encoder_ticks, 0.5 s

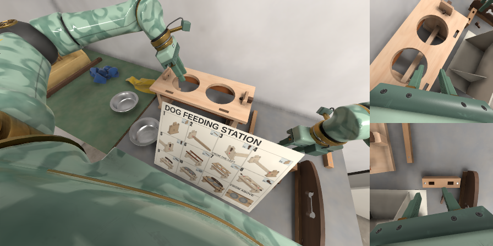R joints 68 55 -71 115 -140 106 12, 433 -238 143, 5 7 -100, 20 -98 -6, 52. L joints 94 59 -84 103 -100 82 -52, 504 220 263, 14 -45 -88, -94 -33 2, 38. Torso joints 350. Base. Camera 124 30 573, 48 23 -84, 43 -90 0
2827,2672,1241,3361,455,3258,2185,52,3115,2715,1095,3217,909,2986,1458,38,350,0,0,2048

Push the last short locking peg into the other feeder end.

2725,2759,1267,3445,417,3247,2420,55,3115,2715,1095,3217,908,2986,1459,38,350,0,0,2048
